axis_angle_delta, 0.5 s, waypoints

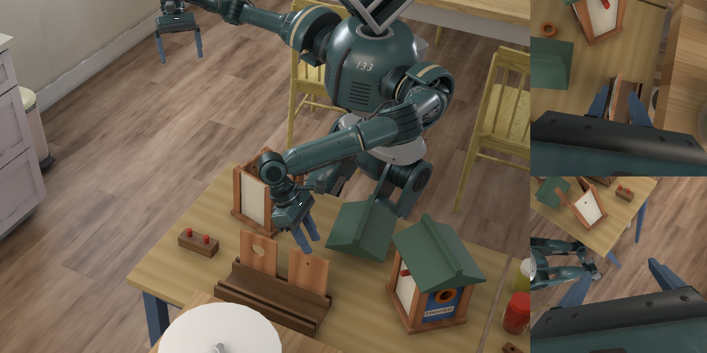R 405 -399 314, 20 55 -81, 94 -34 0, 100. L 536 326 202, -21 46 -87, 91 41 0, 36. Base. Camera 1306 1093 1304, -49 -59 -64, -78 63 1

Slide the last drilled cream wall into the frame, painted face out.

right position: 0.0 0.0 0.0
left position: -0.1 0.1 -6.4; rotation: 0.01 0.35 -0.94 0.4
base: 0.0 0.0 0.0
